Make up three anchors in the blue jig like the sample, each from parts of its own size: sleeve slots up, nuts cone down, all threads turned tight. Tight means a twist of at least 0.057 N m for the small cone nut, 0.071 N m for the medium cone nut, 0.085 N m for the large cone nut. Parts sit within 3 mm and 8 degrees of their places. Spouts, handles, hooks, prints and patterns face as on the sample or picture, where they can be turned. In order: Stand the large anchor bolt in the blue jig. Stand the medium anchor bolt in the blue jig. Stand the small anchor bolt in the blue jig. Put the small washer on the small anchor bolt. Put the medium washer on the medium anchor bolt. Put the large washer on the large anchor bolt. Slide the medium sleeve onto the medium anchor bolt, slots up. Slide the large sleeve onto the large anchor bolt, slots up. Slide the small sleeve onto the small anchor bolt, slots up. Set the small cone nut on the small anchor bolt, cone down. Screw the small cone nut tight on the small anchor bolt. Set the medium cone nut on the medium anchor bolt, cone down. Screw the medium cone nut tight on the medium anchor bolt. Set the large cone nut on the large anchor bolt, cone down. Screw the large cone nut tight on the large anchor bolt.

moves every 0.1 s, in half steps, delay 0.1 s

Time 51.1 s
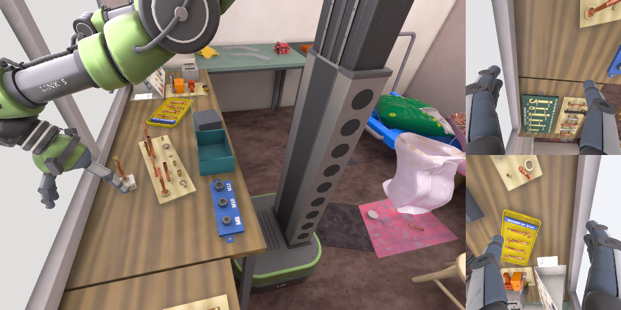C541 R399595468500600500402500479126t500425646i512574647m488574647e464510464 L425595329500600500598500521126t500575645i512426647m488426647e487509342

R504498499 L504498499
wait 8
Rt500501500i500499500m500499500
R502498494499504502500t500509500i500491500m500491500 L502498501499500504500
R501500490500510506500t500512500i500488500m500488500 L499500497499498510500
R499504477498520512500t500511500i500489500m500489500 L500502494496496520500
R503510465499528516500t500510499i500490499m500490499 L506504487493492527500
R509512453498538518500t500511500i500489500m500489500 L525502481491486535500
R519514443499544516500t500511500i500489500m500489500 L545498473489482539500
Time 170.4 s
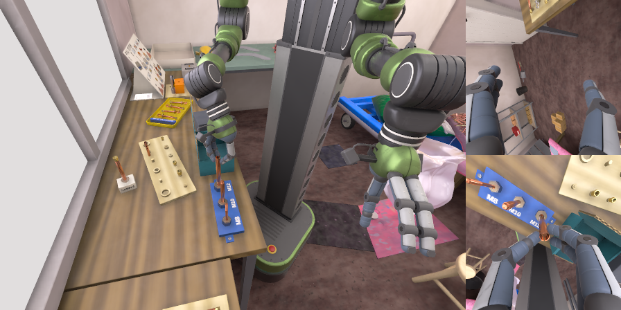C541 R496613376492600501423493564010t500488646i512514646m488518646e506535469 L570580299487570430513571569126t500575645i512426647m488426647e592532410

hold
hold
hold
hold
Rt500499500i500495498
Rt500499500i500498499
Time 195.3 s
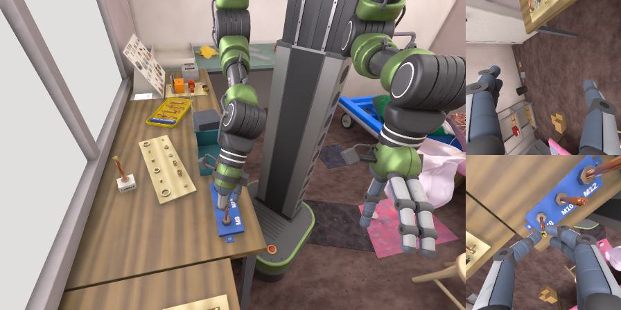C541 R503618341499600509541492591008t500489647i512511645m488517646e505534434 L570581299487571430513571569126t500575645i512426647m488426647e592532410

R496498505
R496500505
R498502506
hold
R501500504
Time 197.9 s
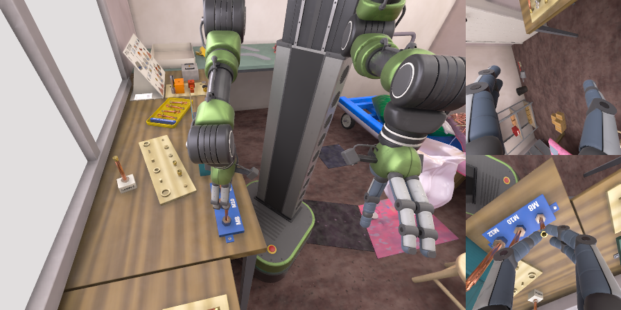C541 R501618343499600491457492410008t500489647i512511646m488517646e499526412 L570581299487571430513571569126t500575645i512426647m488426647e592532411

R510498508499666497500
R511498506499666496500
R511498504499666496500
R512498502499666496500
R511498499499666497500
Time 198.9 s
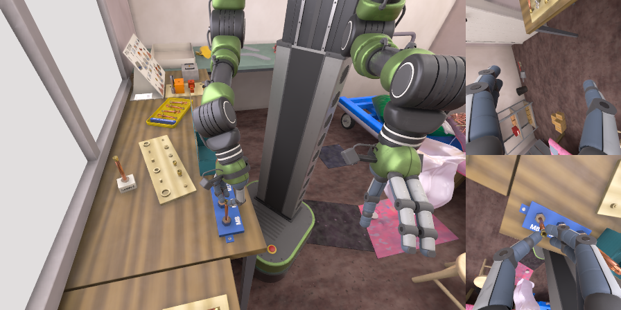C541 R503618343492600504443492582008t500489647i512511646m488517646e502535437 L570581299487570430513571569126t500575645i512426647m488426647e592532410

hold
hold
hold
hold
R501498504t500500499i500497499
R500498506500492500500i500499500
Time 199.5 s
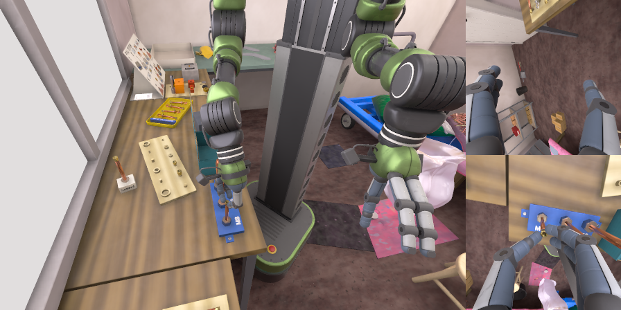C541 R503618342493600504453493588008t500489647i512511646m488517646e502535438 L570581299487571430513571569126t500575645i512426647m488426647e592532410

R499498508500466500500t500499500i500501500m500501500
R499500510502434501500t500498500i500503500m500503500
R497500509502396501500t500497500i500504500m500504500
R497500509500368500500t500497500i500504500m500503500
R496498507499350497500t500495500i500502500m500499500
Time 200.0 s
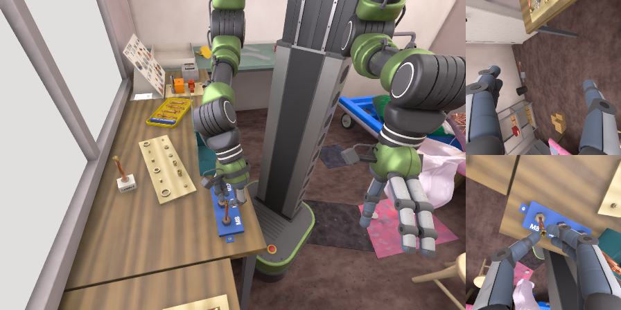C541 R503618344491600502420491559014t500486646i512514646m488520647e501534435 L570580299487570430513571569126t500575645i512426647m488426647e592532410

R496496505499342497500m500496500
R495496503499338497500
R495496503501338498500t500499499i500500501
R493496502503338499500t500500499
R494496500503338499500i500501501
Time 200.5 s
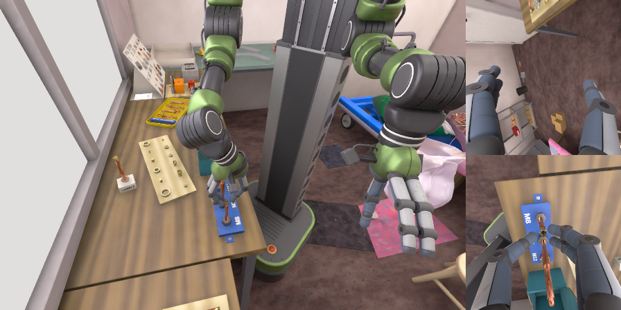C541 R501618344494600492409491459017t500482646i512515646m488516646e499530421 L570581299487571430513571569126t500575645i512426647m488426647e592532411

R494498498503338499500
R494498498503336499500
R495496496504338499500
R497496495504338499500
R500496494504338501500
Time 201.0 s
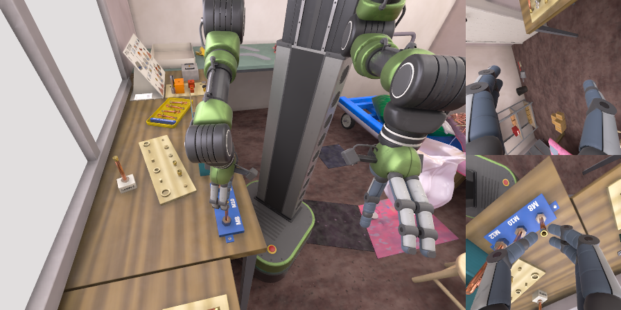C541 R500618343503600491493492401017t500482645i512516647m488516646e501523408 L570581299487571430513571569126t500575645i512426647m488426647e592532411

R501498496502336501500
R501498496502336501500
R503498497501338503500
R505498497501338503500
R505498497501338503500
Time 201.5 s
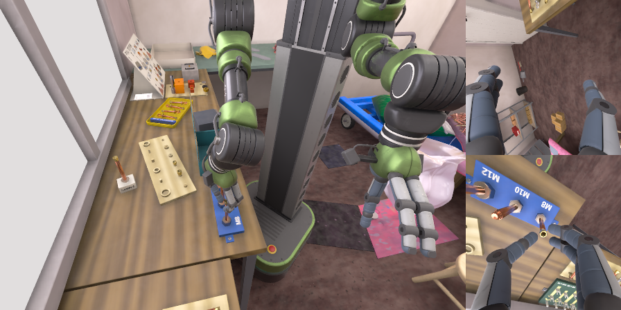C541 R501618341509600499584492447017t500482645i512516647m488516646e506525411 L570581299487571430513571569126t500575645i512426647m488426647e592532411

R506498500501338503500
R508498501499336502500
R508498503499336502500
R507498504497340501500
R504498506497354501500
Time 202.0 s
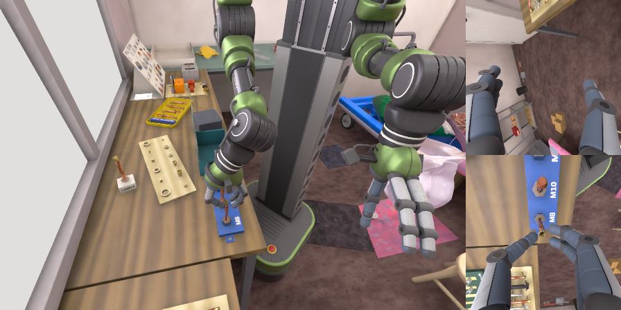C541 R503618341505600508587492549017t500482645i512516647m488516646e506532426 L570581299487571430513571569126t500575645i512426647m488426647e592532411

R504498506497376501500
R503496503497416501500
hold
R499498502497480501500
hold
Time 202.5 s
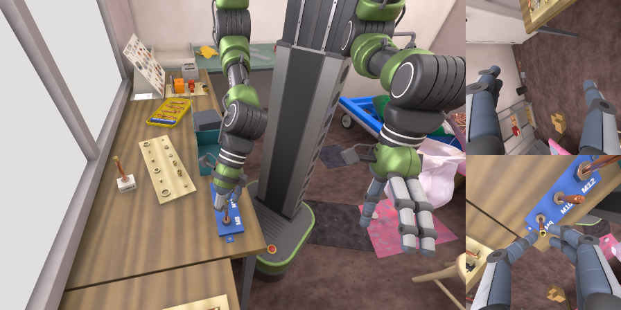C541 R503618341499600509547493588017t500482645i512516647m488516646e505534434 L570581299487571430513571569126t500575645i512426647m488426647e592532410

hold
hold
Rt500504501i500497500
Ri500493498
hold
Rt500504499i500493497
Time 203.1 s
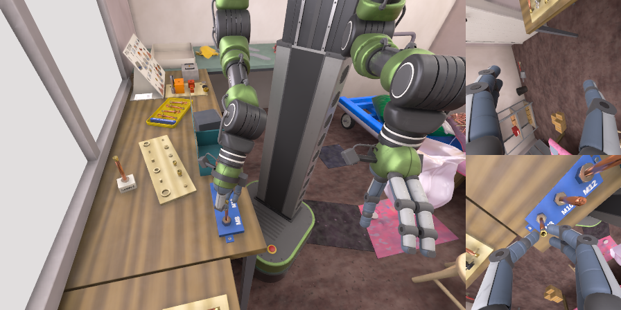C541 R503618341499600508546493588011t500486646i512511646m488516646e505534434 L570581299487571430513571569126t500575645i512426647m488426647e592532410

Ri500494497
Rt500504499i500494497
Rt500506498i500494497
Ri500494497
Rt500507498
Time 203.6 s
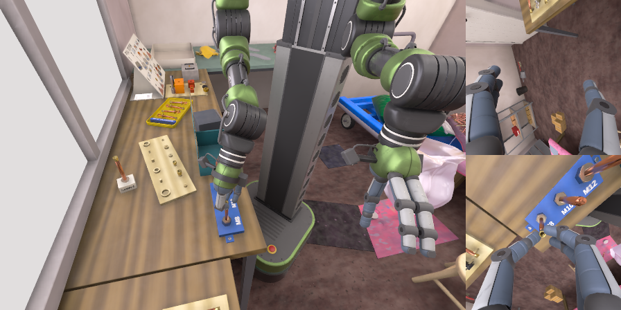C541 R503618341499600508546493588008t500488646i512509644m488516646e505534434 L570581299487571430513571569126t500575645i512426647m488426647e592532410

hold
hold
R500498500500532500500
R498498499501566498500
R497498497501606498500
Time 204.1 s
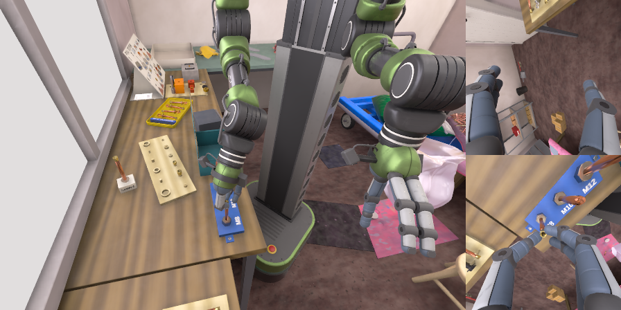C541 R503618341501600508557493582007t500489646i512510644m488516646e505534432 L570581299487570430513571569126t500575645i512426647m488426647e592532410

R492498497500634500500
R490498499499652502500
R489496501499662502500
R489496503501664503500
R490496505501666503500
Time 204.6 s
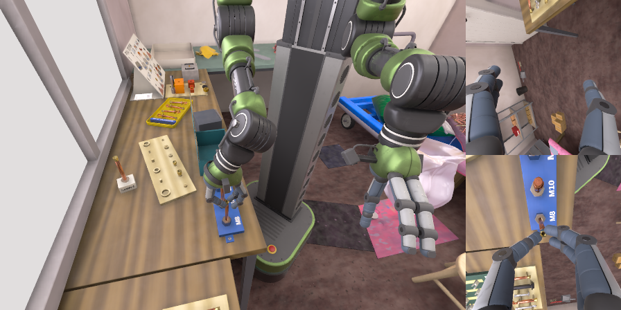C541 R502618341509600504600491501007t500489646i512510644m488516646e507529419 L570581299487571430513571569126t500575645i512426647m488426647e592532410

R491498508501666503500
R492498510503666503500
R494496513504666501500
R496496513504666501500
R497496514502666501500
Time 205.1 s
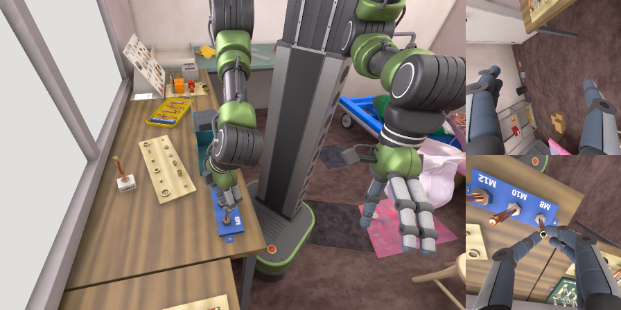C541 R501618341507600495546492411007t500489646i512510644m488516646e504523406 L570581299487571430513571569126t500575645i512426647m488426647e592532411

R499498515502666501500
R502498513503664499500
R504498512501664498500
R507498511501666498500
R509498509501666498500
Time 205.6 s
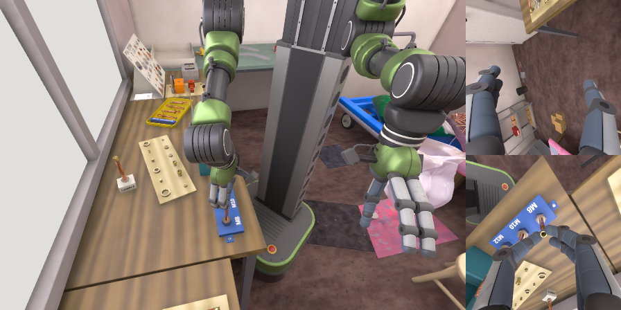C541 R501618343498600491442492419007t500489646i512510644m488516646e499526412 L570581299487571430513571569126t500575645i512426647m488426647e592532411

R510498508501666498500
R511498506501666496500
R511498504499666497500
R512498502499666497500
R511498499499664497500
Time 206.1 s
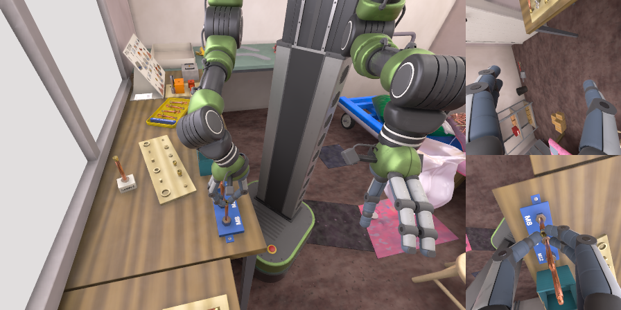C541 R502618343491600498401492515007t500489646i512510644m488516646e500532428 L570581299487571430513571569126t500575645i512426647m488426647e592532411

R509498497499658497500
R508498494496638499500
R506498494496612499500
R506498496496574499500
hold
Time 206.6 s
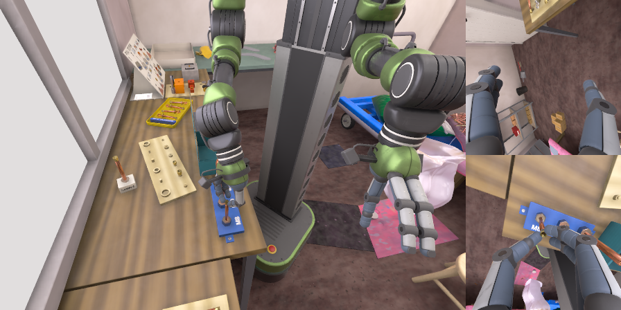C541 R503618343493600505448492585007t500489646i512510644m488516646e502535437 L570581299487571430513571569126t500575645i512426647m488426647e592532410

hold
hold
hold
hold
R499498502499498502500t500500499i500495498
R499496504499492502500t500500499i500498499
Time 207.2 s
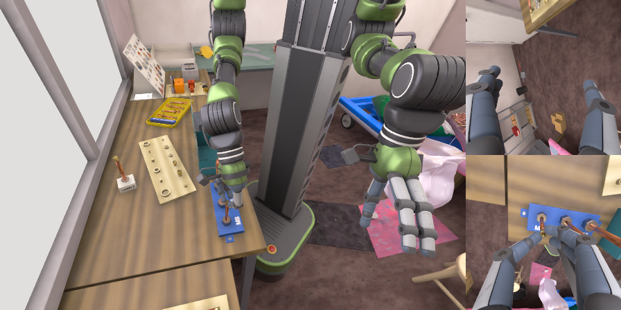C541 R504618342494600504454493588007t500489646i512510644m488516646e502535438 L570581299487570430513571569126t500575645i512426647m488426647e592532411

R498496506499466502500t500499500i500501500m500501500
R497498508500434500500t500499500i500503500m500503500
R497498508500396500500t500498500i500503500
R497498508500368500500m500501500
R496498507500350500500m500498500
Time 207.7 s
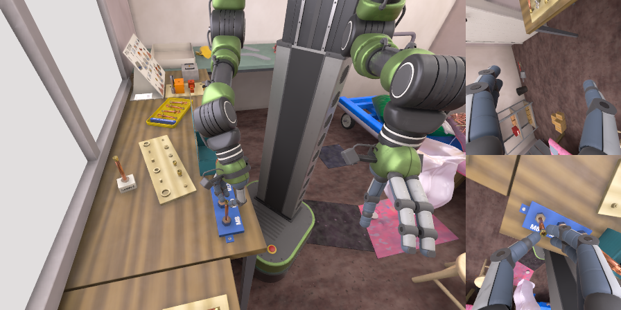C541 R503618344491600502420492560013t500486646i512513644m488519646e501534435 L570581299487570430513571569126t500575645i512426647m488426647e592532410

R494498504499340497500t500496500i500500501
R492498504501338498500t500497500i500501501
R493496502501336496500i500502502
R493496502503338499500
R494496500503338499500i500502501
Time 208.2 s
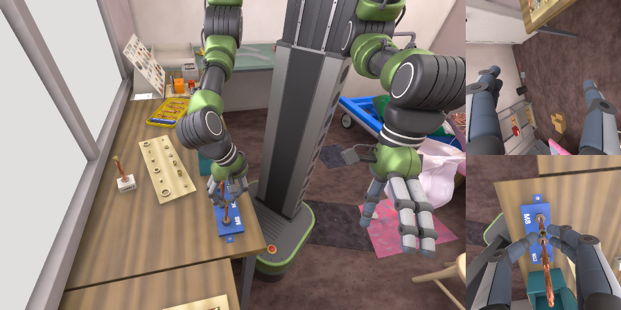C541 R501618344494600492409491459016t500483646i512515646m488516646e498530421 L570581299487571430513571569126t500575645i512426647m488426647e592532411

R494496500503338499500
R494496498504338499500
R497496497504338499500
R497498495504338501500
R500498494504336501500
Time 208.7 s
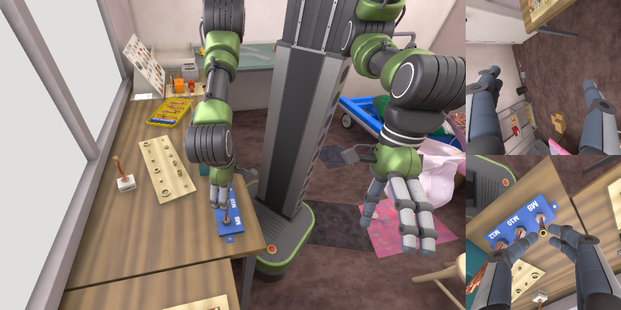C541 R500618342503600491493492401016t500483646i512516647m488516646e501523407 L570581299487571430513571569126t500575645i512426647m488426647e592532411

R502498494502336501500
R502498494502336501500
R503496497501338503500
R505498497501338503500
R507498498501338503500
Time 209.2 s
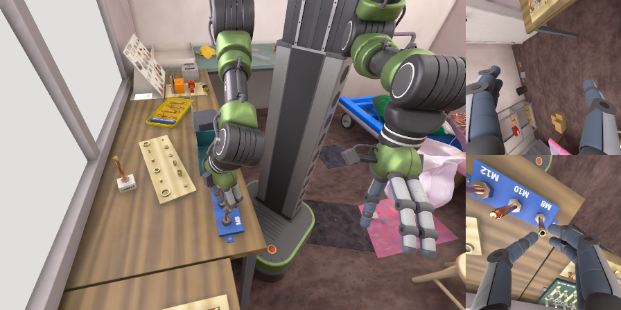C541 R501618341509600499584492447016t500483646i512516647m488516646e506525410 L570581299487571430513571569126t500575645i512426647m488426647e592532411

R506498500501336503500
R508498501501336503500
R508498503499336502500
R507498504499340502500
R504498506497354503500
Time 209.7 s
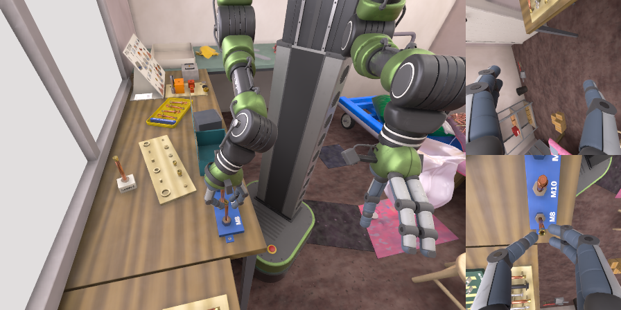C541 R503618340505600508587492549016t500483646i512516647m488516646e506531425 L570581299487571430513571569126t500575645i512426647m488426647e592532411

R504498506497376503500
R501496503496416501500
hold
R499498502498480499500
hold
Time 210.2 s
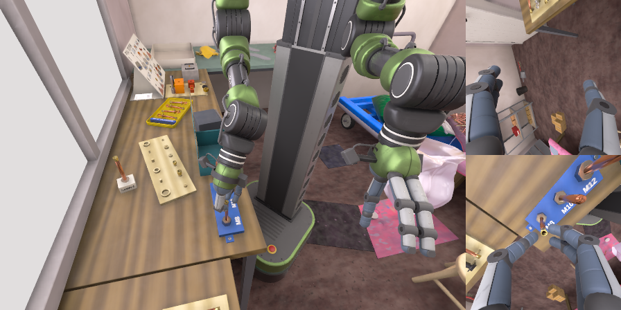C541 R503618341500600508547493588016t500483646i512516647m488516646e505534433 L570581299487571430513571569126t500575645i512426647m488426647e592532410

hold
hold
Rt500504500i500497500
Ri500493498
Rt500504500
Rt500504500i500493498
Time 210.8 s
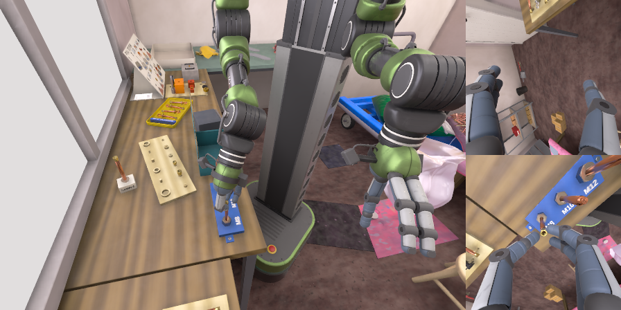C541 R503618341500600508546493589010t500486646i512511645m488516646e505534434 L570581299487571430513571569126t500575645i512426647m488426647e592532410

Ri500494497
Rt500505499i500494497
Rt500506499i500494497
Rt500507498
Rt500507498
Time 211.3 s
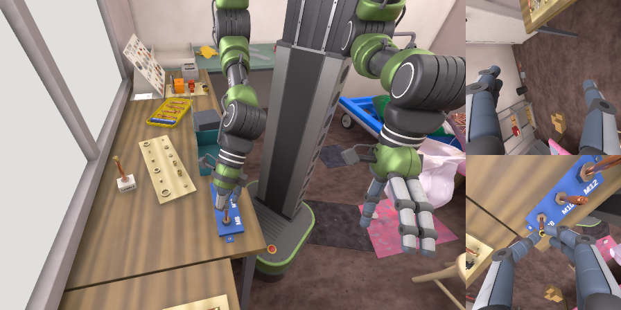C541 R503618341500600508546493588007t500489646i512510645m488516646e505534434 L570581299487571430513571569126t500575645i512426647m488426647e592532410

Rt500507497
Rt500506497
hold
hold
R499498502500532500500
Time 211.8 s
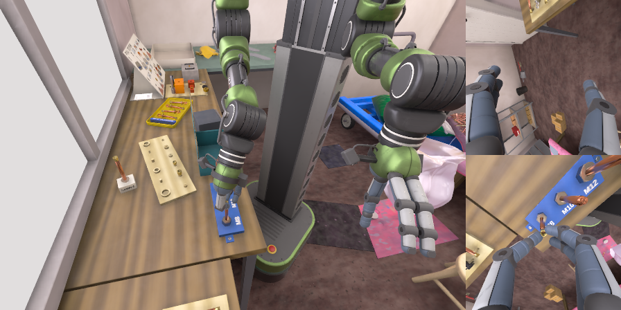C541 R503618341500600508546493588006t500490645i512511645m488516646e505534434 L570581299487571430513571569126t500575645i512426647m488426647e592532410

R497498501500566500500
R496498501500606500500
R492498499499634502500
R492498499499652502500
R489498501499662502500
